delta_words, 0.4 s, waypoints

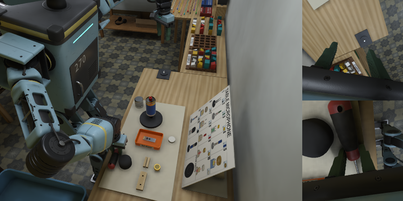R -181 866 510, -1 100 -2, -98 0 20, 27. L 59 522 1011, 2 100 0, -60 1 80, 61. Base. Camera 889, -1 71 70, 100 2 0

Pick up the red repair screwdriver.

R up 13 close 27 L right 0 B500500500
